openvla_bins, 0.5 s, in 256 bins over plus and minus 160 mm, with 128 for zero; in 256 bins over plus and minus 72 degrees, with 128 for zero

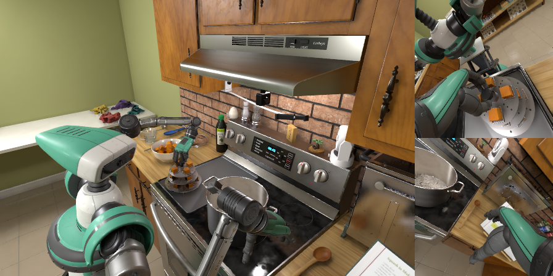R 140 271 597, 3 91 42, 82 -26 51, 96, tips 15 -12 123, 21 106 124, 4 106 125, -13 107 122, -28 104 102. L -133 125 1254, 3 91 42, 66 -33 67, 29, tips 15 -25 124, 24 -69 125, 6 -69 124, -10 -43 56, -22 -42 51. Base. Camera 784, -3 -91 -42

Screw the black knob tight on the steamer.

128 128 128 128 128 128 255 128 128 128 128 128 128 128 128 128 128 128 128 128 128 128 128 128 128 125 32 83 113 128 133 128 128 124 129 128 123 129 128 129 134 129 131 133 128 128 128
